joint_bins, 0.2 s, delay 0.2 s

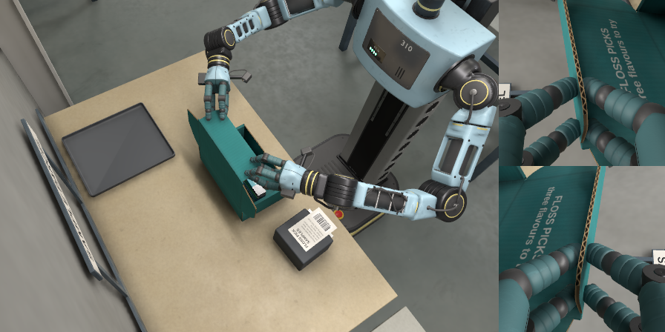R joints 33 41 -23 100 90 -48 -31, 599 -126 237, 55 79 -28, 24 17 96, 0, tips 19 -5 131, 19 9 131, -19 7 131, -19 -7 131. L joints 39 33 -31 97 83 -47 -27, 604 58 237, 51 -81 -28, -23 19 -95, 0, tips 19 5 131, 19 -9 131, -19 -7 130, -19 8 131. Torso joints 676. Base. Camera 923 434 1133, -31 -38 -87, -83 56 5

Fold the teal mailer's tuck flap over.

135 129 125 127 125 122 149 8 128 123 128 128 134 129 128 133 129 128 122 129 135 128 127 125 129 119 143 8 128 133 129 128 121 129 128 123 129 128 133 129 128 128 128 128
